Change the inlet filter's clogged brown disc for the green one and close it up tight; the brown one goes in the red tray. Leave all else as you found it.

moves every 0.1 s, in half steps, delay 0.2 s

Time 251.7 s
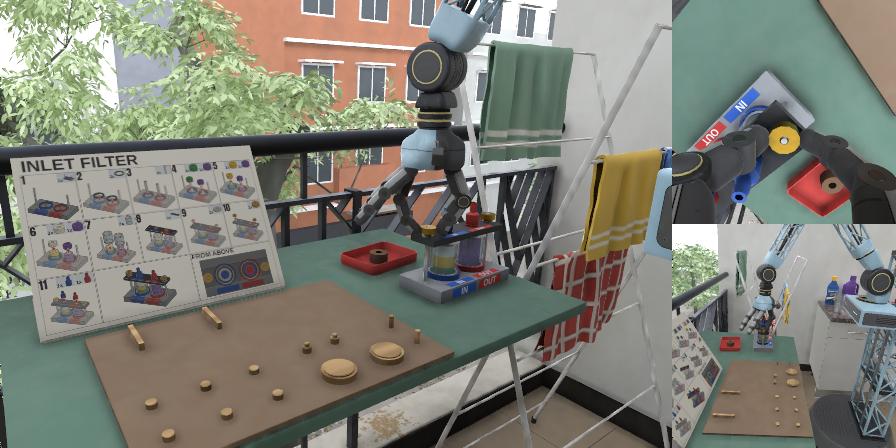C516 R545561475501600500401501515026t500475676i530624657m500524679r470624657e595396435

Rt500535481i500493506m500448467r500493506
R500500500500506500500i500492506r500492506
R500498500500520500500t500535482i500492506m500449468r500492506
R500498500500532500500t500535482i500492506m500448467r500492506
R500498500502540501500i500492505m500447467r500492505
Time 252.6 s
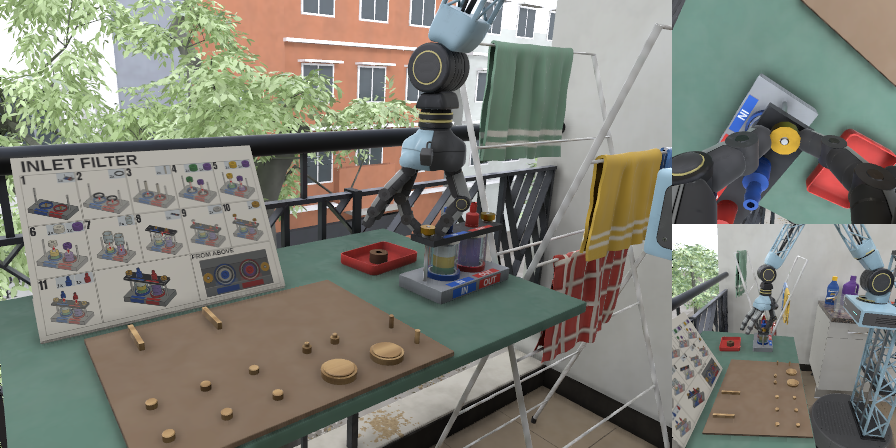C516 R545562475500600500408500538021t500478675i530608669m500522678r470608669e592395433

R500498500500516500500i500493504r500491504
R500498500500516500500
R500498500500516500500
R500498500501516498500
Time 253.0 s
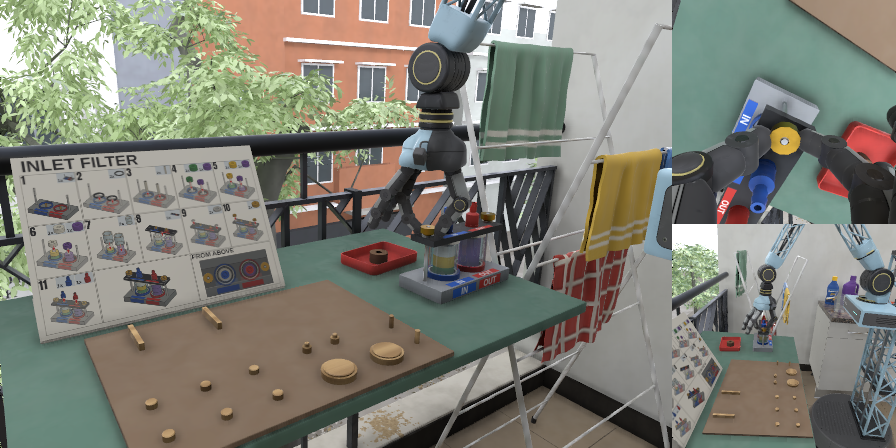C516 R545562475500600500412500547021t500478675i530600674m500522678r470600673e591395432

R499498502501514498500
R500498500500514500500
R500498500500516500500
R500498500500516500500
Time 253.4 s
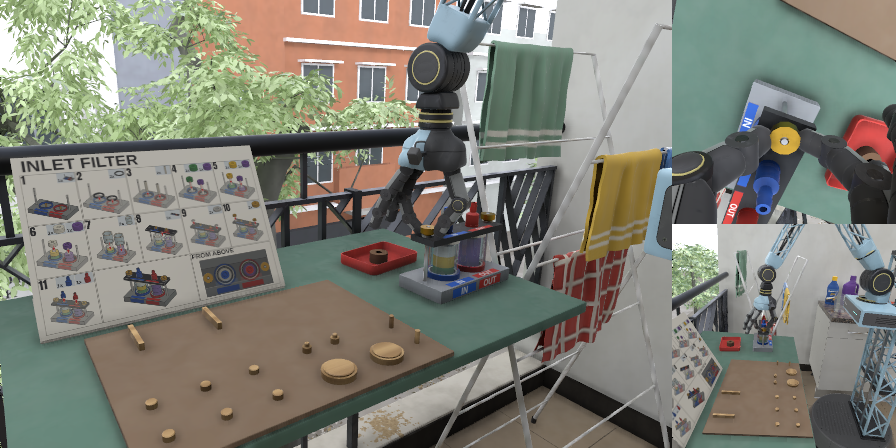C516 R545562475500600500417500556021t500477675i530597676m500521678r470595675e590395431

R500498500500516500500
R500498500500516500500
R499498502500516500500
R499498502501516498500
